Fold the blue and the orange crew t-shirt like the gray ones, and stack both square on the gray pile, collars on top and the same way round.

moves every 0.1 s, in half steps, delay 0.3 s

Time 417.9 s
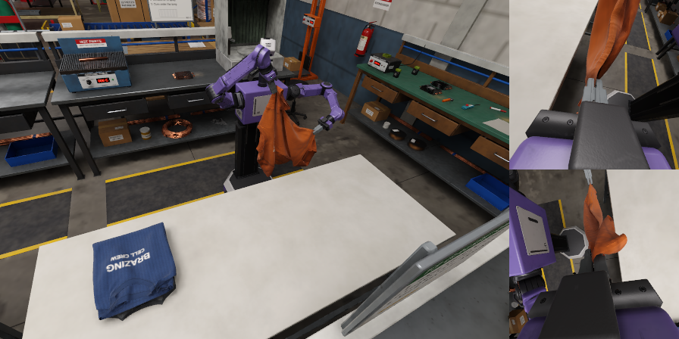C543 R535645558542589519542500409007e456654565 L615726591424549457451501587003e652695699

R457524478501498498500e464530497 L512424512514504473500e511500467
R457526478 L510422511513502475500
R458530481501500498500 L508418510514504473500
R456532480501500498500 L508418510513502475500
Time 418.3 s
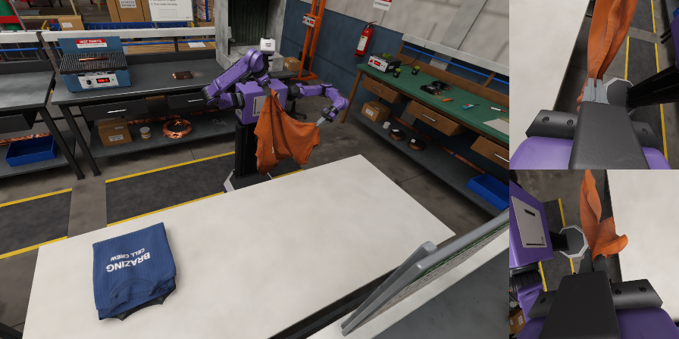C543 R527648554542588520542500409007e449658564 L618714594431563463453501588003e653695697

R458534481 L506420509513502475500
R460536481501500498500 L506418509512502477500
R462540482 L505418508512504477500
R462542482 L505418508512504477500
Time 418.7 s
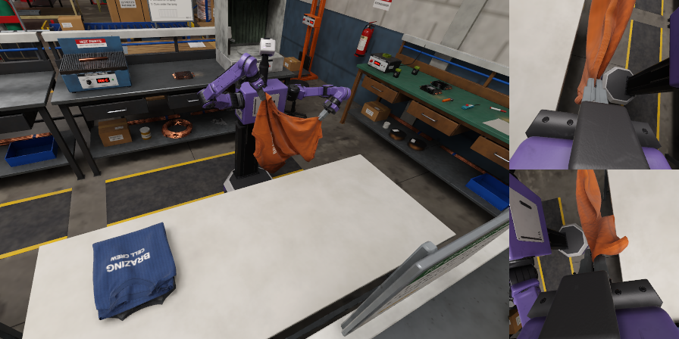C543 R521652551543588520542500409007e443662564 L620702595440574469455501589003e654694691

R462544482501500498500 L503418507513504475500
R464546483 L503416507513502475500
R464548483 L501414505513502475500
R465548484 L501416505510502476500
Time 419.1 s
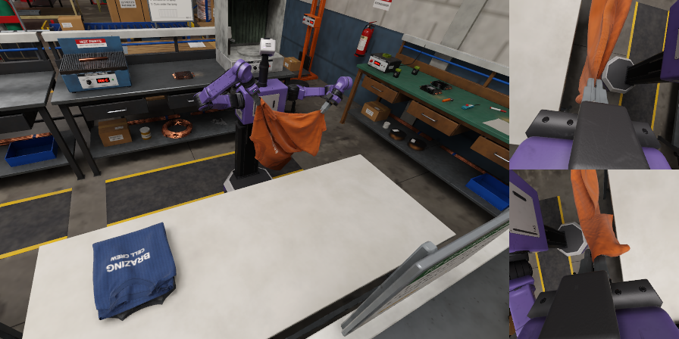C543 R515659548544587521542500409007e437667565 L621690596449583475456500590003e656691681

R471542487501500498500 L500426504510502480500
R477534491e478530505 L498440503508502484500
R485522493 L499462502
hold
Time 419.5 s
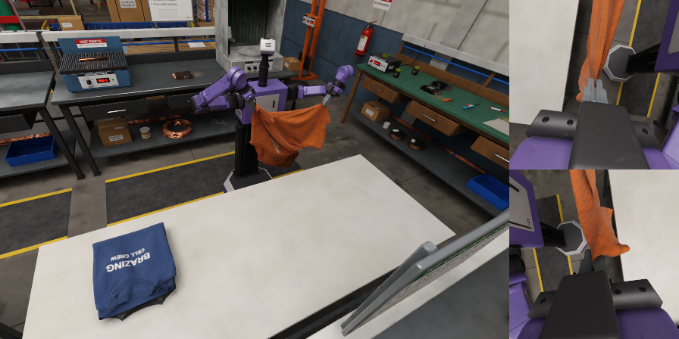C543 R510666545545587521542500409007e432673566 L621677597461590481457500590003e655684671

R498504499 L502492501
hold
hold
hold
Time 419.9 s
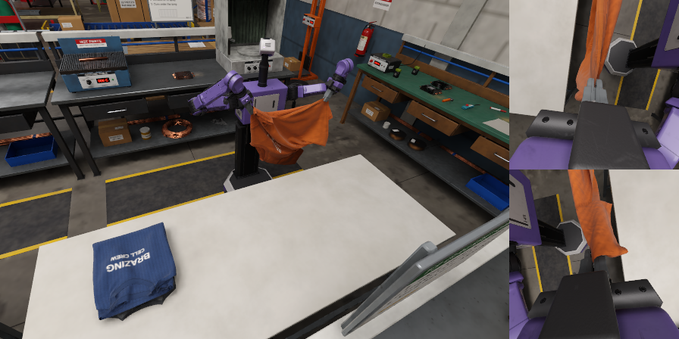C543 R507669544545586521542500409007e429677567 L621671597466592484458500591003e654677667

hold
hold
hold
hold
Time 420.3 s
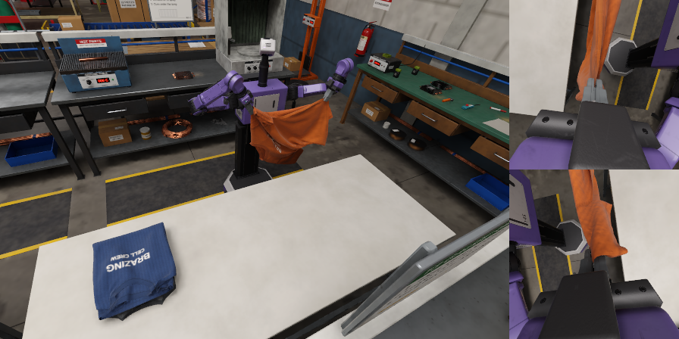C543 R507670544545587521542500409007e429677567 L621671597466592484458500591003e653676667

hold
L500500500501500498500
hold
hold
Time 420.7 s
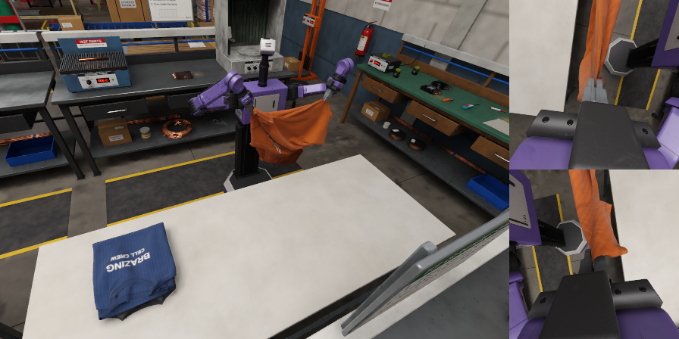C543 R507670544545587521542500409007e429677567 L621671597466592484458500591003e653676667

hold
hold
hold
hold
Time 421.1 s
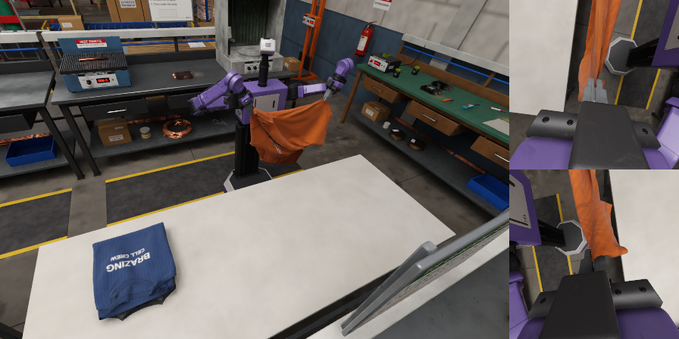C543 R507670544545587521542500409007e429677567 L621671597466593484458500591003e653676667

hold
hold
hold
hold
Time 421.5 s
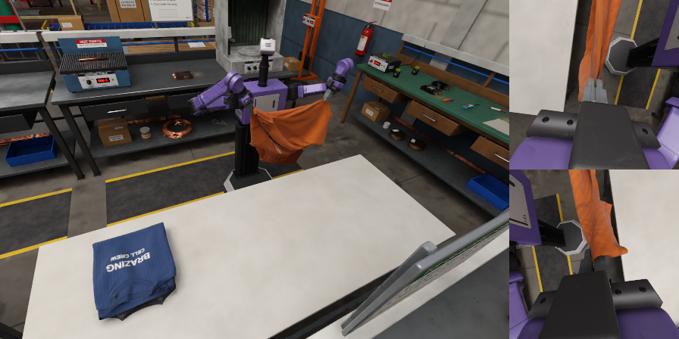C543 R507670544545587521542500409007e429677567 L621671597466593484458500591003e653676667

hold
hold
L502500501498500503508
L502500501496500507500
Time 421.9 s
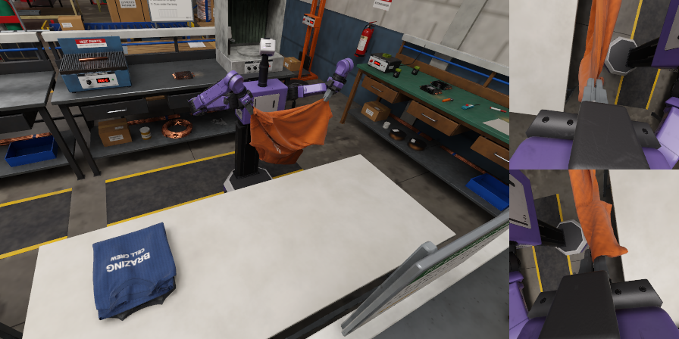C543 R507670544545587521542500409007e429677567 L621671597466593484458500591003e653676667

L503498502494500513500
L505498503492500516500
L507498504491500518500
L509500505490500520500
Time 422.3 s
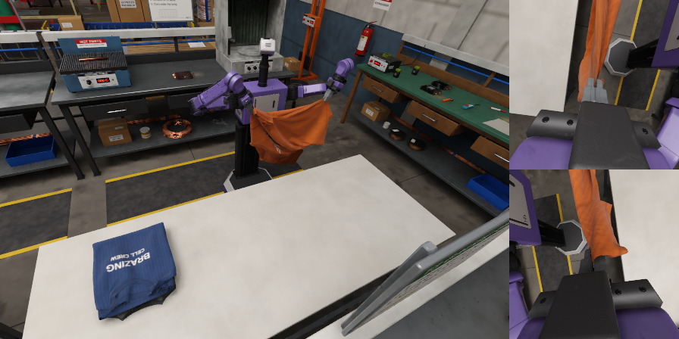C543 R507670544545587521542500409007e429677567 L621671597464592483458500591003e654677667

L509500505490500520500
L509500505490500520500
L509498505490500520500
L509498505490500520500e503514525
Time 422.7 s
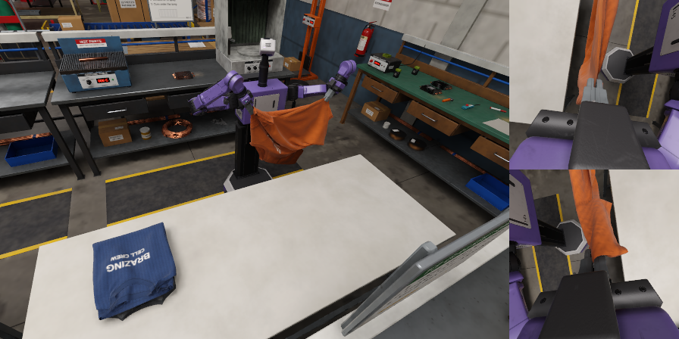C543 R507670544545587521542500409007e429677567 L622671598456587479458500591003e655680669

L510498506491500518500e502510532
L510500506491500518500
L509500505492500516500
L507500504494500513500
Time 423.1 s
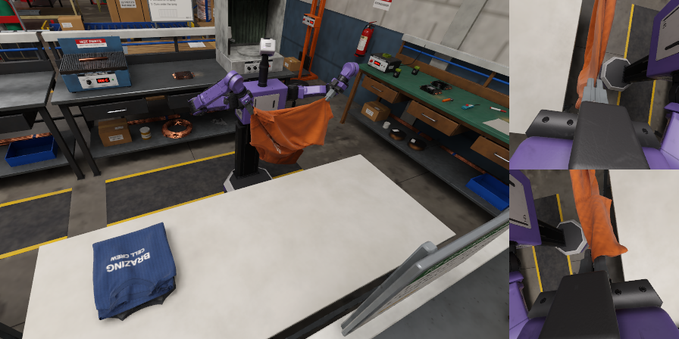C543 R507670544545587521542500409007e429677567 L624671598447581475458500591003e655684672

hold
hold
L502498501
L502500501499500502500
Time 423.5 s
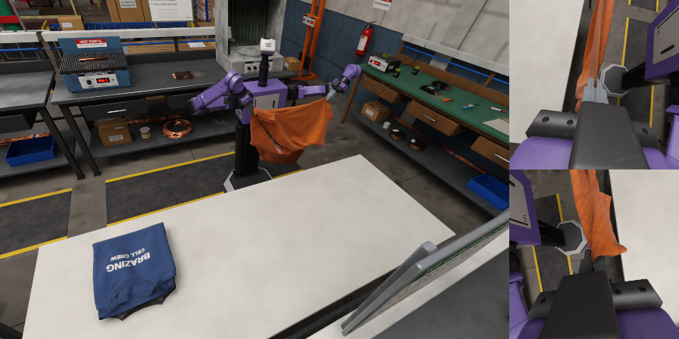C543 R508669544545587521542500409007e429677567 L625671599441575472458501591003e656685677

hold
hold
hold
hold
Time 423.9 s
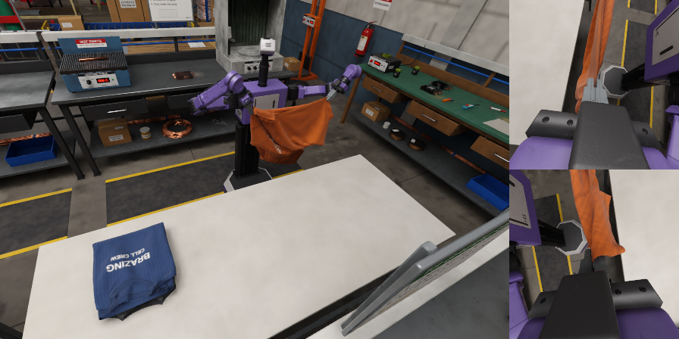C543 R507670544545587521542500409007e429677567 L625671599440574471457500591003e656686677

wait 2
L500498500
L500498500500500500509
L502498501
L503500502499500502500
L507500504498500503500
L509500505
L510498506499502506500
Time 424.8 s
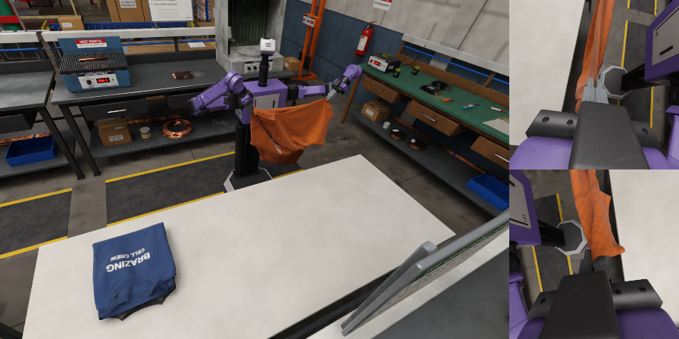C543 R507670544545587521542500409007e429677567 L625671599439574471457500591004e656686678

L510498506499502506500
L512500507498500508500
L513500506497500505500
L511500505497500505500
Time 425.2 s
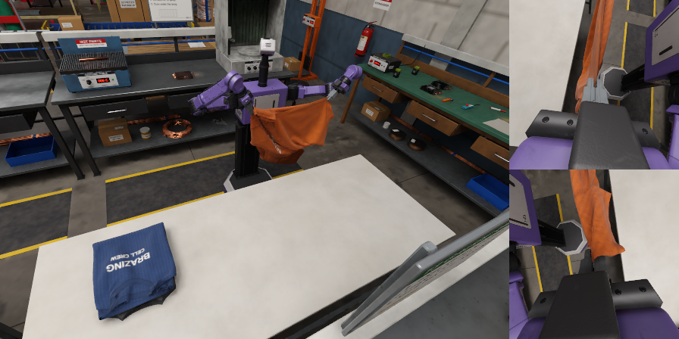C543 R507670544545587521542500409007e429677567 L626671600438573471458500591004e656686679

L509498505
hold
hold
hold
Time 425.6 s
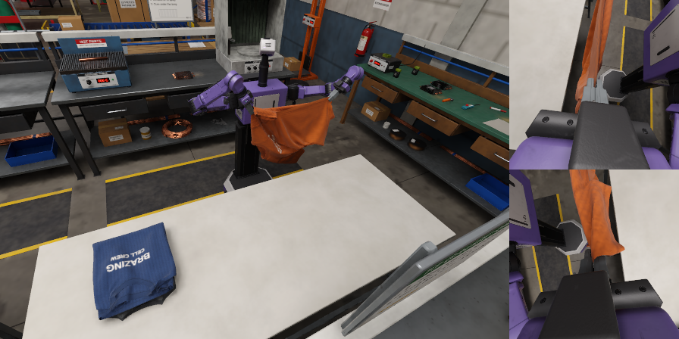C543 R508670544545587521542500409007e429677567 L628671600436570470458500591004e656687680

L500500500
hold
hold
hold
hold
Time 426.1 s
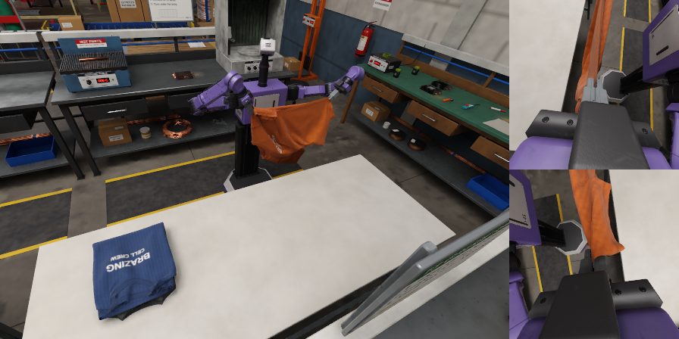C543 R507670544545587521542500409007e429677567 L629671601435570470458500591004e656687681

L502500501499500502500
L503500502
L507500504497500505500
L509500505497500505500
L509500505498500508500
L509500505498500508500
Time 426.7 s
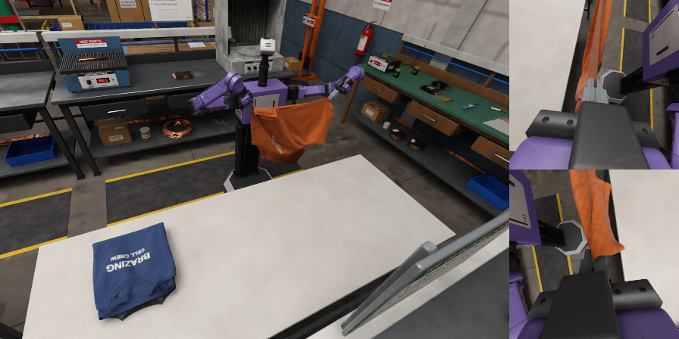C543 R507670544545587521542500409007e429677567 L629671601435569470458500591004e656687681

L509500505498500508500
L509500505496500507500
L510500506496500507500
L510500506496500507500
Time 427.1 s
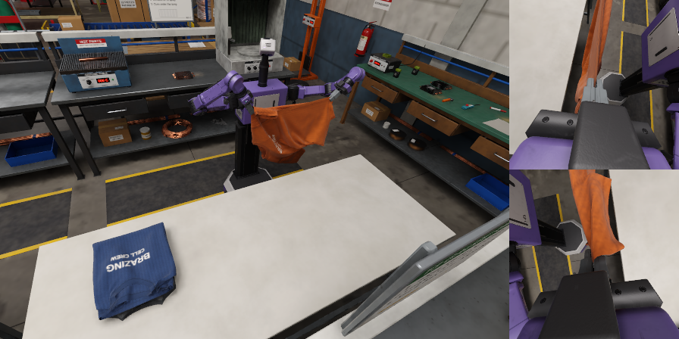C543 R508670544545587521542500409007e429677567 L630671601432566469458500591004e655688682

L509500505
L508500502498500503500
hold
hold
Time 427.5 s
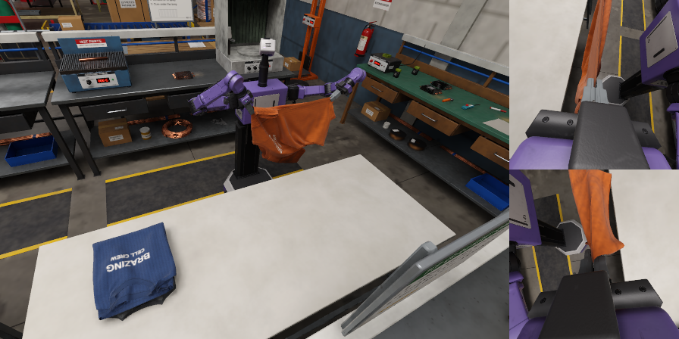C543 R508670544545587521542500409007e429677567 L632671602430563467458500591004e655689684

hold
hold
hold
hold
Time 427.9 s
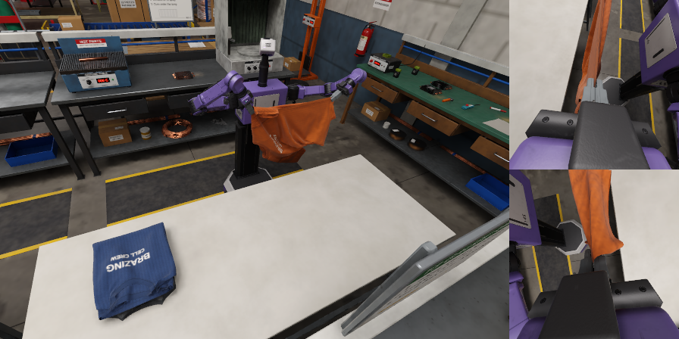C543 R508670544545587521542500409007e429677567 L632671602429562467458501591004e655689685

hold
hold
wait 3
L502500501499500502509
L505500503
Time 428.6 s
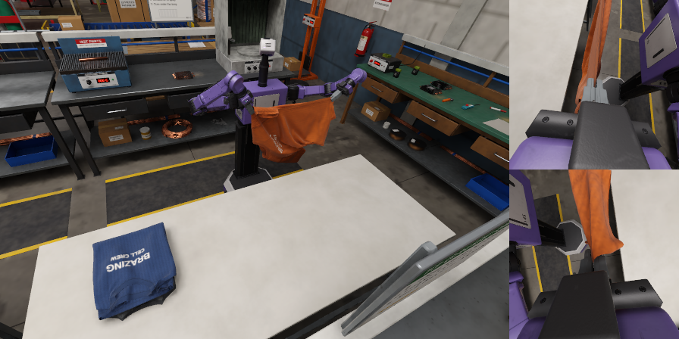C543 R508670544545587521542500409007e429677567 L632671602429562467458501591004e655689685

L507500504500500504500
L510500506499500506500
L512502507
L512502507497500505500
L512500507497500505500
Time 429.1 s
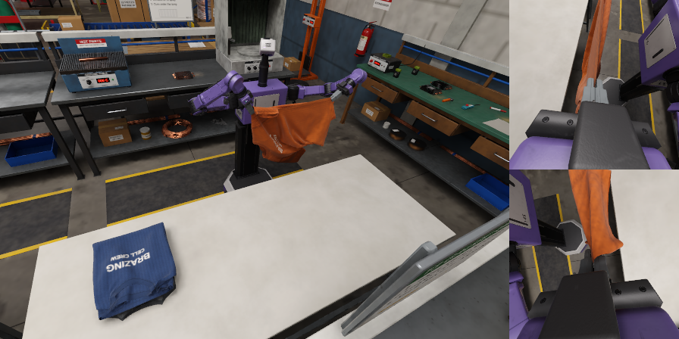C543 R508670544545587521542500409007e429677567 L633671603428561466458500591004e655689685

L513500506497500505500
L513500506497500505500
L513500506497500505500
L514500508497500505500
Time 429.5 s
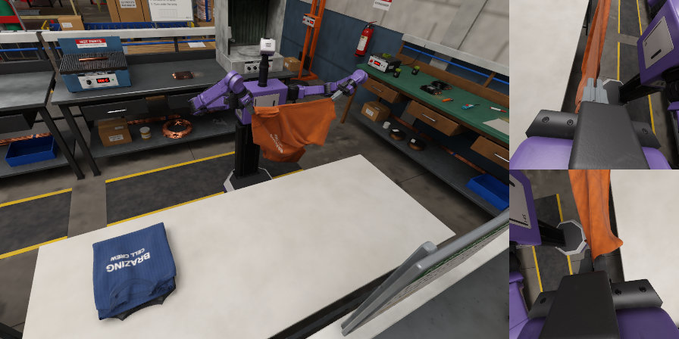C543 R508670544545587521542500409007e429677567 L635672604426558466458500591004e655690687

L514500508499500506500
L512500507499500506500
L510500503
hold
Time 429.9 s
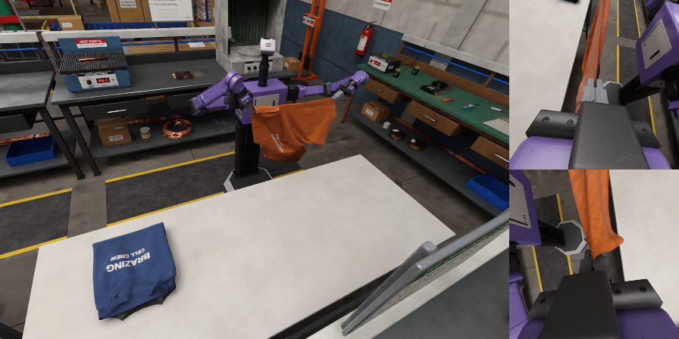C543 R508670544545587521542500409007e429677567 L637672604424555465458501591004e655690688

hold
hold
hold
hold
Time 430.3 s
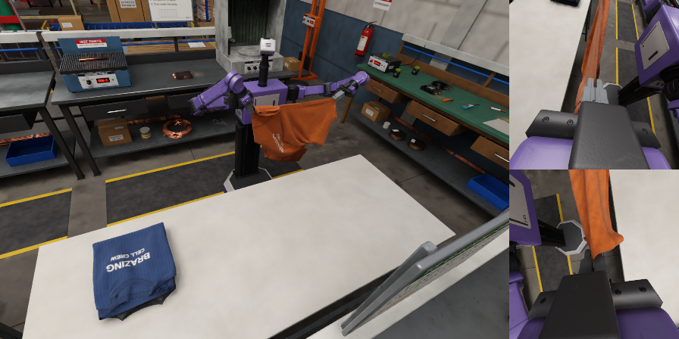C543 R508670544545587521542500409007e429677567 L638672605423553464458500591004e655690689

hold
hold
hold
hold
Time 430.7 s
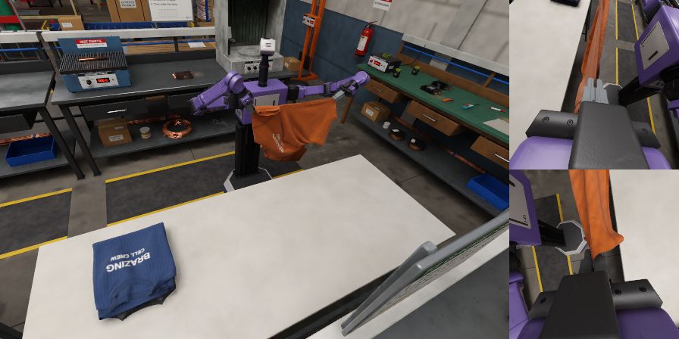C543 R508670544545587521542500409007e429677567 L638672605423553464458500591004e655690689

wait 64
R502492501 L492508498501500498490
R505486503 L484518492500500496500
R510474506 L469532486501500494500
R516466508 L460542478502500492500
R522460511 L452552475503500490500
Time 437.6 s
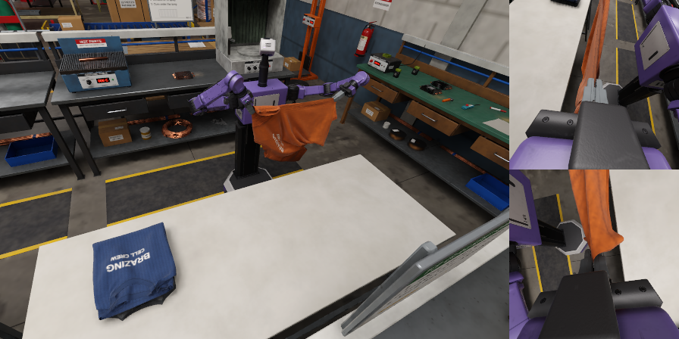C543 R508669544545587521542500409007e429677567 L637672605423553464458500591003e655690689

R527460514 L448556473505500491500
R528460515 L450560474505500491500
R530460516 L453562476505500491500
R533460515 L458564477502498497500
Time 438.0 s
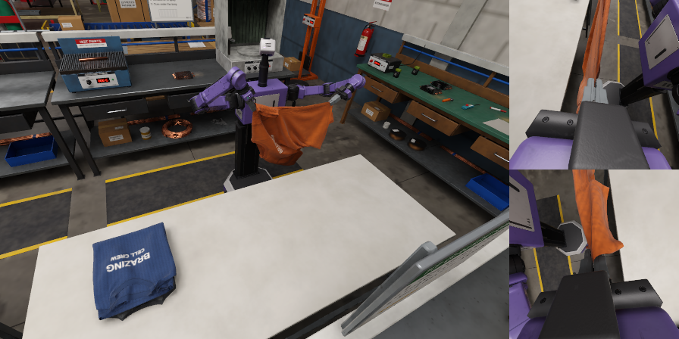C543 R510664546545587521542500409007e432674566 L632679601425557465458501591003e654691690

R535462516497500501500 L463566480498498503500
R536462517 L468570480494498510500
R540462519499500502500 L471572482492496514500
R541462520499500502500e541470494 L474574484491496515500
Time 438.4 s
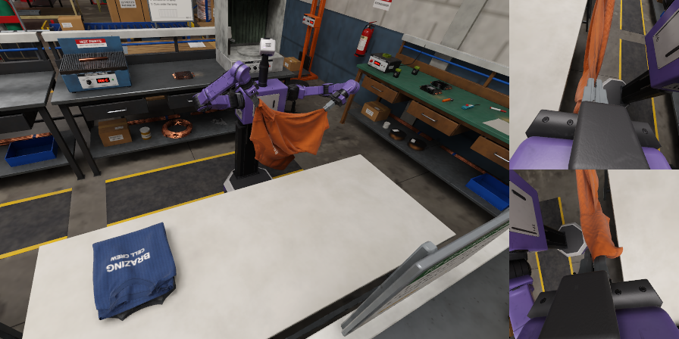C543 R515658548545587521542500409007e436669565 L624688598427560466458500591003e654692691

R545464523e544470494 L474576484492496516500
R545464523499500502500e544470497 L476576485492496516500
R547464524499500502500e545468499 L478578486492496516500
R548466525498500503500 L478578486492496516500
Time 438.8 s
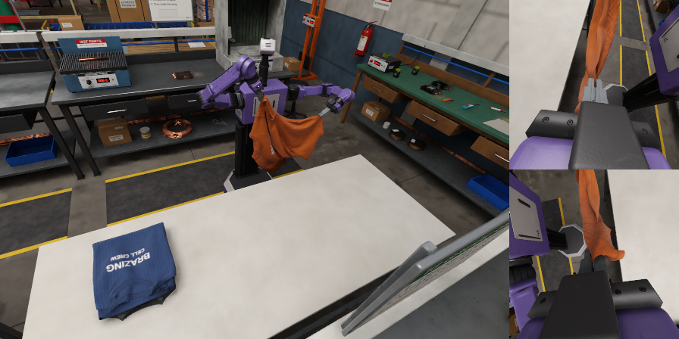C543 R521653551544587521542500409007e441664564 L620699595424553463456501590003e653693695

R550466526 L478580486492496516500
R550468526 L476578485492498516500
R550470526499500502500 L474578484492498516500
R548472525499500502500 L474576482490496517500
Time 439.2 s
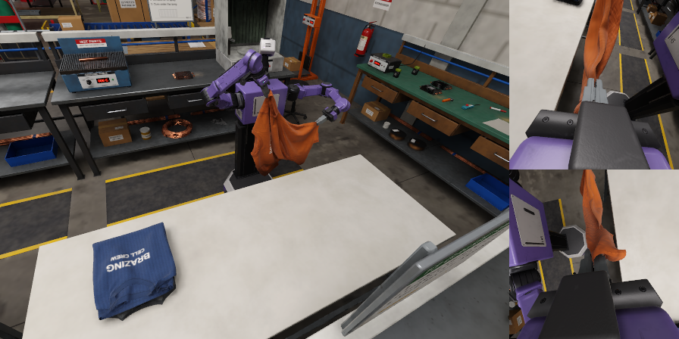C543 R528647554543588520542500409007e448659564 L616711592420545460455500589003e652694698

R548474525 L471574482489496519500
R550474526498500503500 L469572481486496522500
R550476526e550474510 L468572480487496525500
R552476527498500503500e552476511 L466570479486496527500
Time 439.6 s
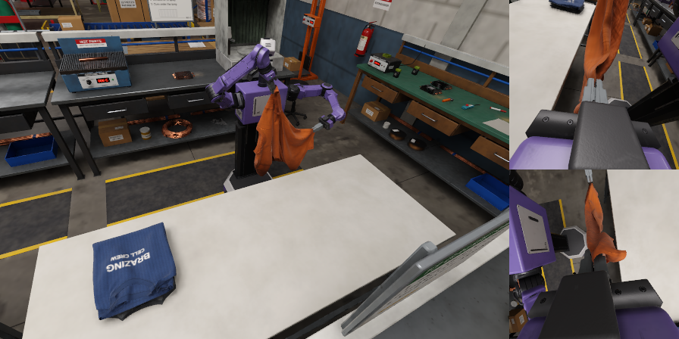C543 R536643558541589519542500409007e455654565 L612723590417535457454500589003e653696697

R552478527 L467570477485494528500
R553478525498502503500 L462570477485494528500
R552480527 L461570476485494528500e504550455
R553480528498500503500 L459568475483494527500e498566457
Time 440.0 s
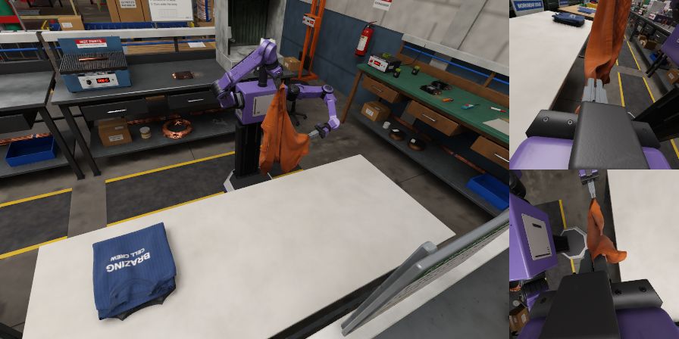C543 R544639562540590519543500410007e463649567 L607734587414521453452500588003e654699694

R552482527 L461566476483494527500e491584462
R547484524499500502500 L466556479485496524500e485584470
R538488518499500502500 L474546484489496522521e485572479
L490530494e487546490
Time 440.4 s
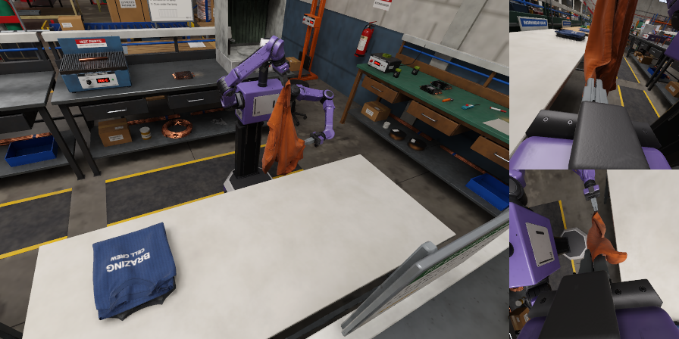C543 R552636566538591518542500409007e471645570 L601745583413504450450500587003e654706687

L508518502496498507534
L520508510
L525506513500500500518
L527504514
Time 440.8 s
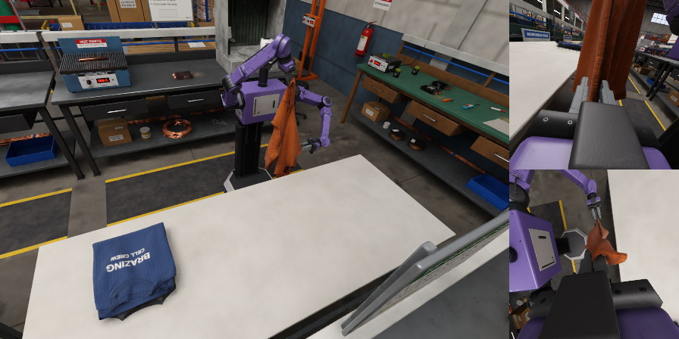C543 R557635569537591517542500409007e478643573 L598752581414492449449500586038e652717683

L528504512
L522502511
L513502506
hold
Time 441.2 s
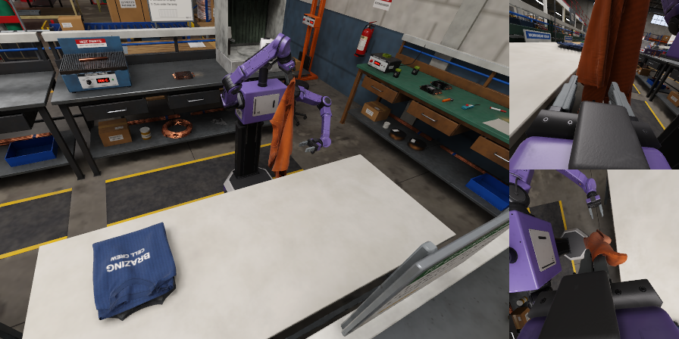C543 R558635569537591517542500409007e478642573 L602753583414491449449500586060e652717684

hold
hold
hold
hold
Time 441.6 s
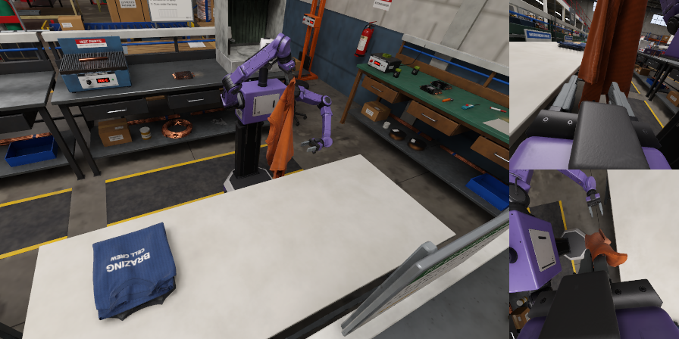C543 R558635569537591517542500409007e478642573 L604753583414491449449500586060e652717685

hold
hold
hold
hold
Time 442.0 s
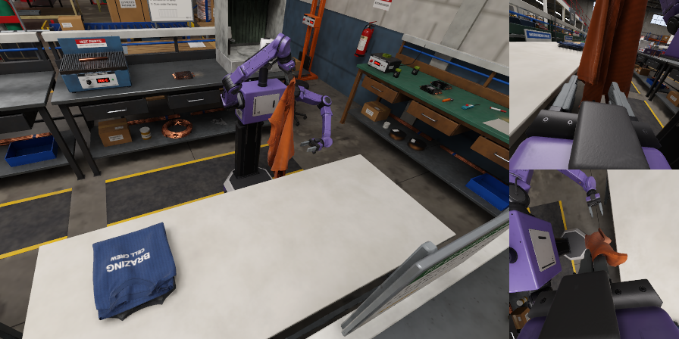C543 R558635569537591517542500409007e478642573 L604753583414491449449500586060e652717684

hold
hold
hold
hold
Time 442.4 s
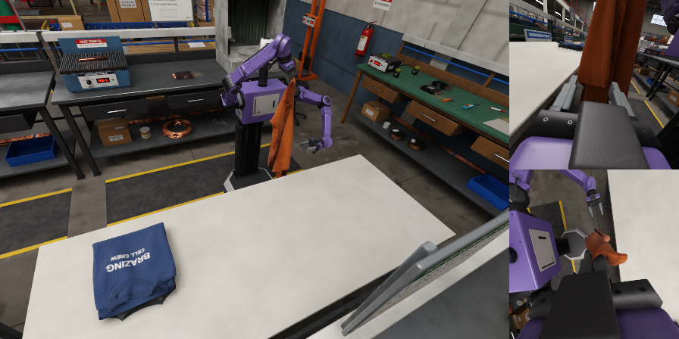C543 R558635569537591517542500409007e478642573 L604753583414491449449500586060e652717684

hold
hold
hold
hold
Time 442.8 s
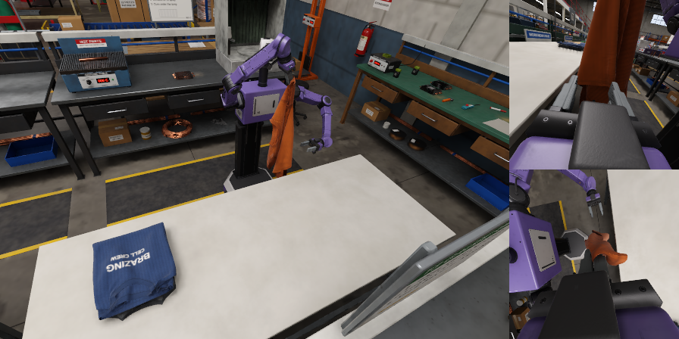C543 R558635569537591517542500409007e478642573 L604753583414491449449500586060e652717684

hold
hold
hold
hold
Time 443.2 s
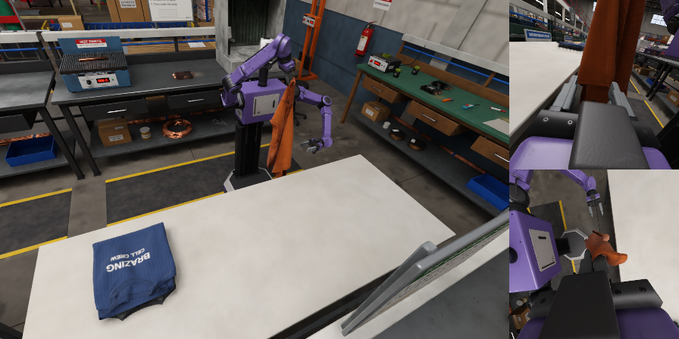C543 R558635569537591517542500409007e478642573 L604753583414491449449500586060e652717684

hold
hold
hold
hold
